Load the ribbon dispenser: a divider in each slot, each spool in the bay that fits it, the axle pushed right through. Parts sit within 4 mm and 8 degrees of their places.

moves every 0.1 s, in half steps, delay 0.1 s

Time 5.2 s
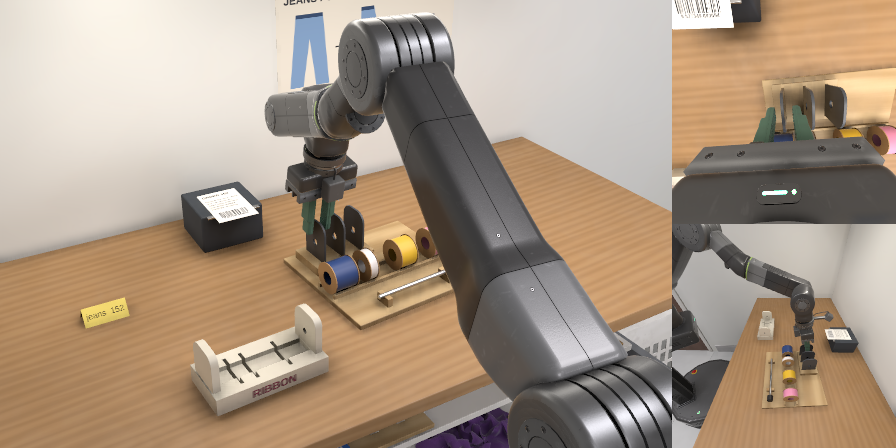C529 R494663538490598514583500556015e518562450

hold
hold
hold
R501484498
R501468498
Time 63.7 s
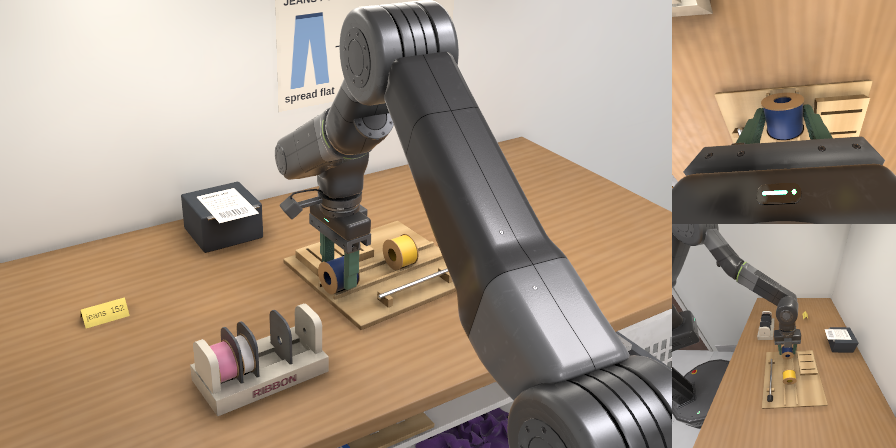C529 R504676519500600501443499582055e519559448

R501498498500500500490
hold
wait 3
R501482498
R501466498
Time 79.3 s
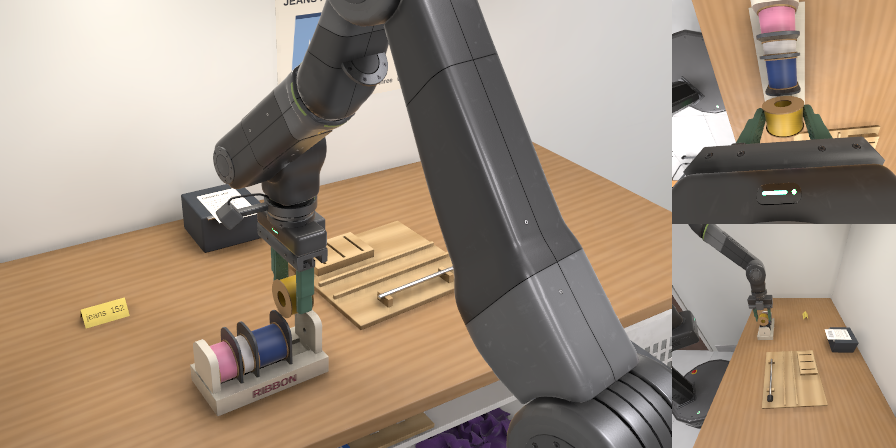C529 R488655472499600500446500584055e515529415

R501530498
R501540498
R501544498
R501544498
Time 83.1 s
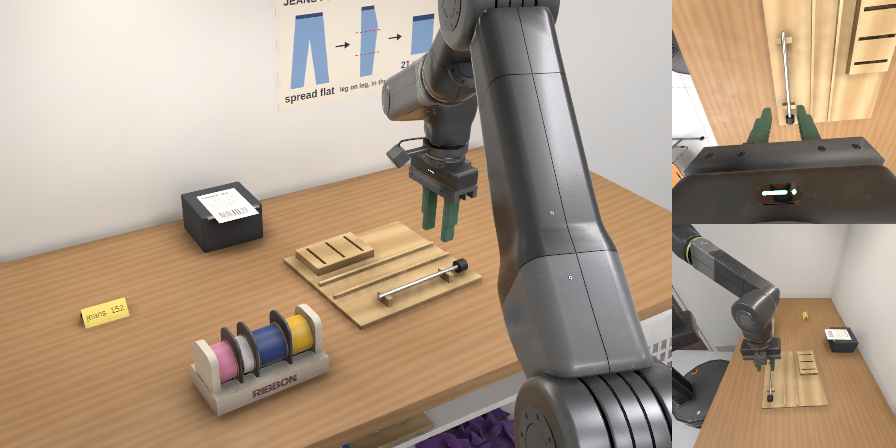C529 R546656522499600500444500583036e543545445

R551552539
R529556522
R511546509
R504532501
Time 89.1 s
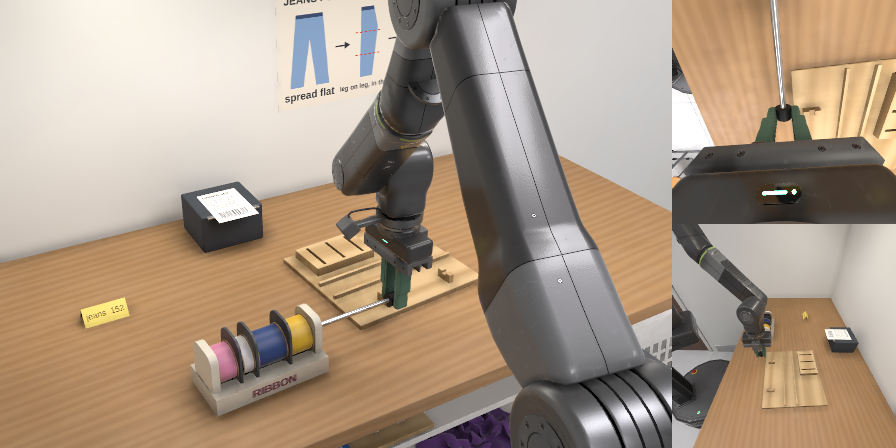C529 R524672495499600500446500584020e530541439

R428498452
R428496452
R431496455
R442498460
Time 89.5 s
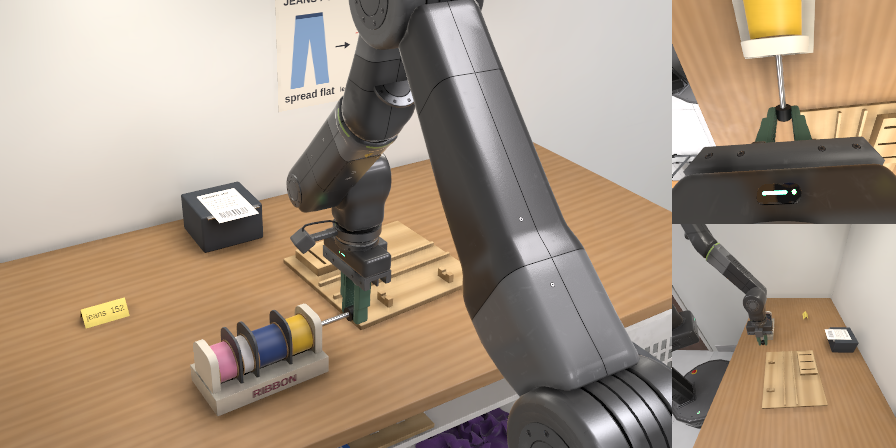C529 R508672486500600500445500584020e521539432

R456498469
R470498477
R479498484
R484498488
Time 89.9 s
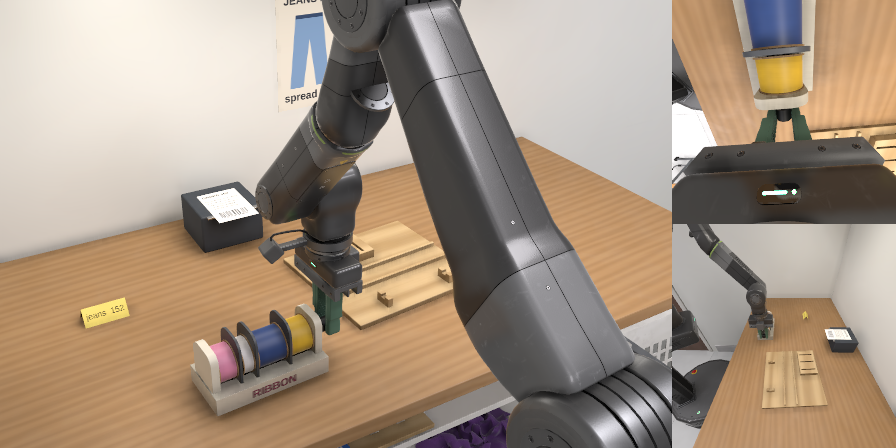C529 R499672480499600500446500584020e515538428

R489498491
R492498494
R495498494
hold
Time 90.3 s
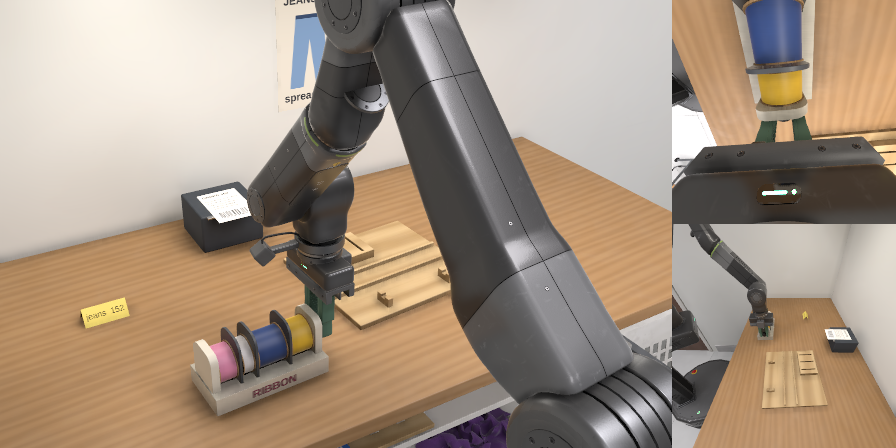C529 R497672478499600500445500584020e513538427

hold
R498498496500500500513
hold
hold
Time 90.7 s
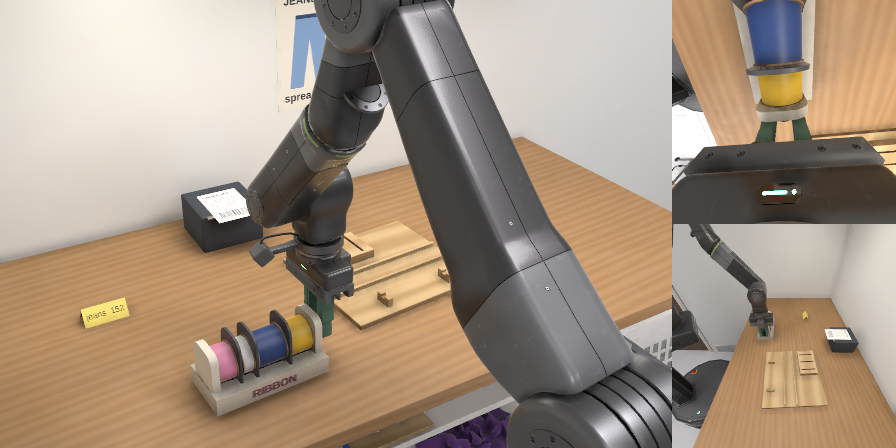C529 R497672478500600500446500584020e513538427

hold
hold
hold
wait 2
R506486502
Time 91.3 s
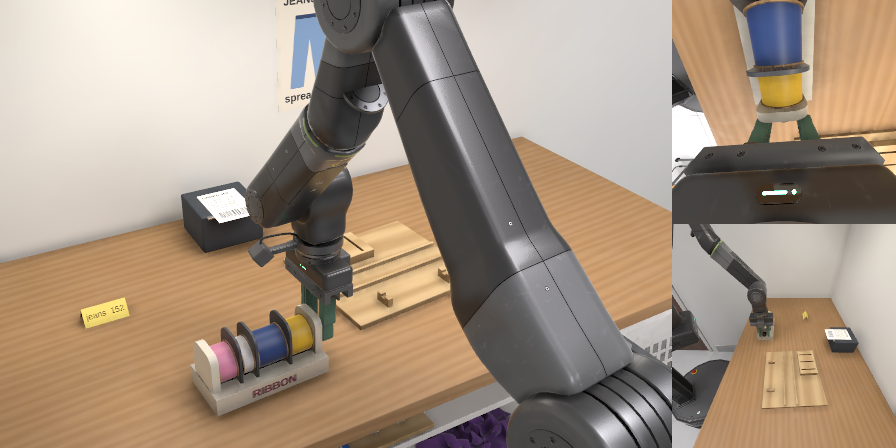C529 R496672478500600500446500584033e513538427

R514470505500500500540
R520452507502500501540
R521436509500500500540
R515416507500500500540
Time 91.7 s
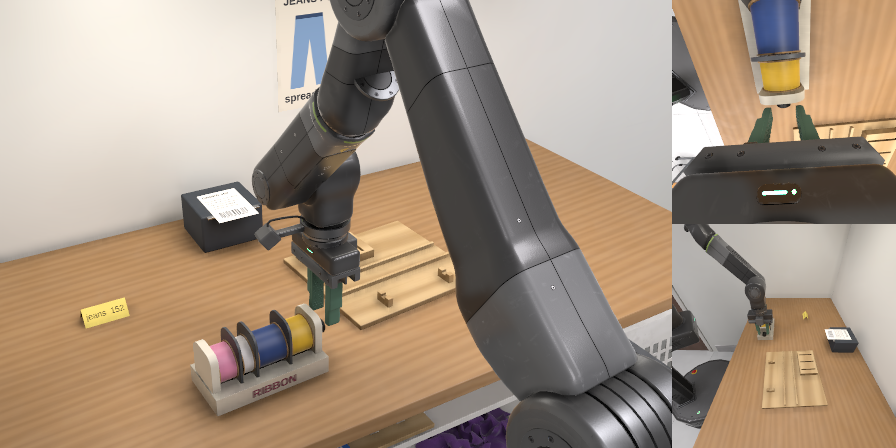C529 R499665480499600500446499584044e516535425

R506406502500500500525
R503414500
R501428498
R501448498
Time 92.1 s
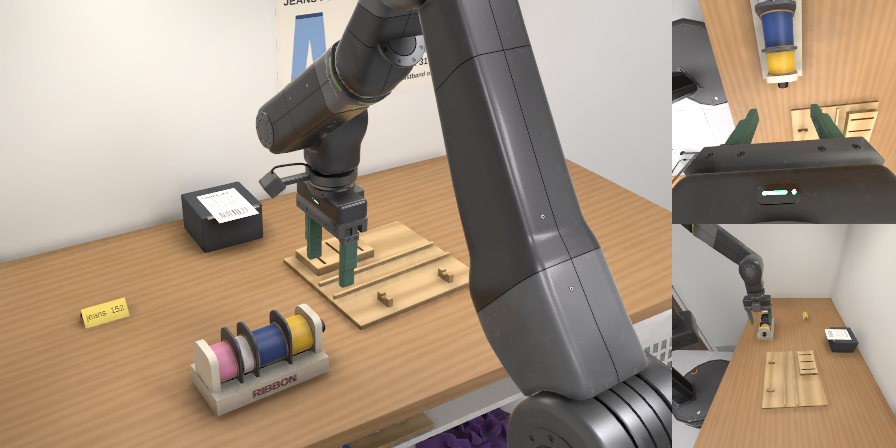C529 R501646481499600500446499584080e523526416

R502466497
R501482498
hold
hold
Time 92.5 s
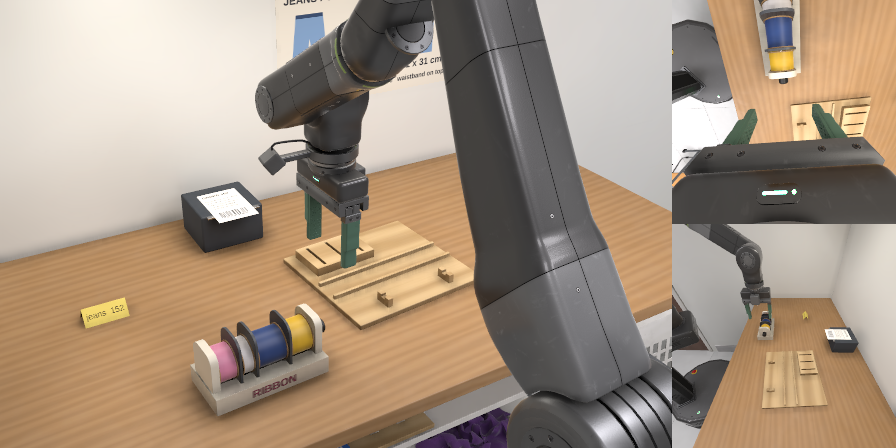C529 R501639481499600500446500584080e526523413

hold
hold
hold
hold
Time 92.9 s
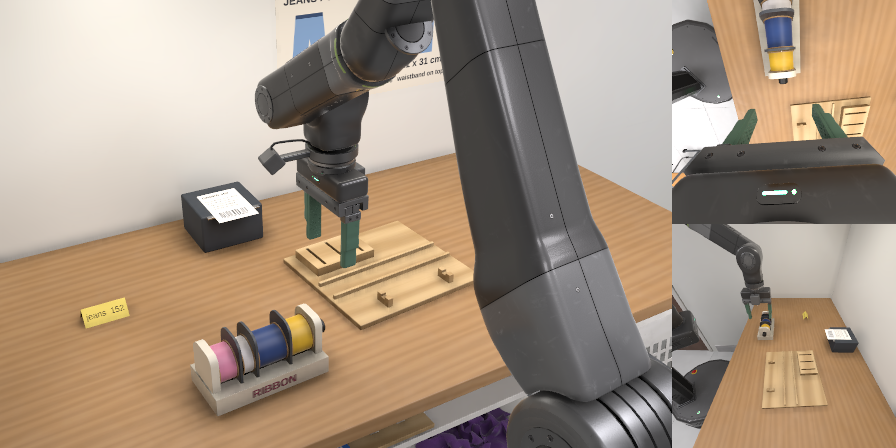C529 R501640481499600500446500584080e526523413

hold
hold
hold
hold
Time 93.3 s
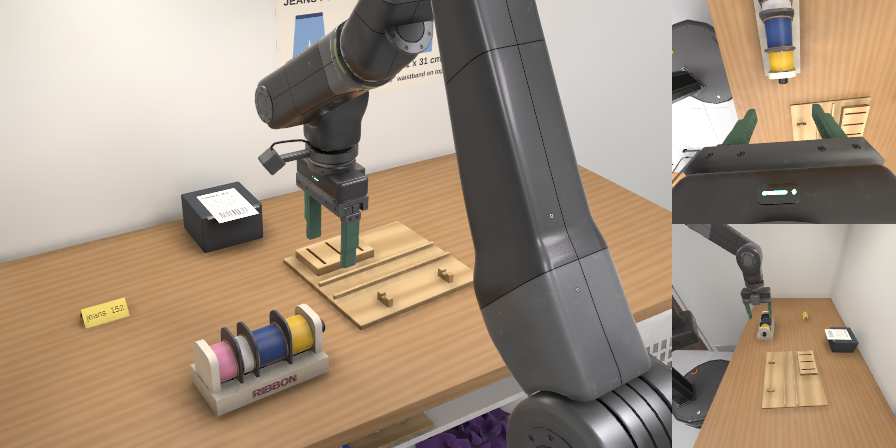C529 R501640481499600500446500584080e526523413

done
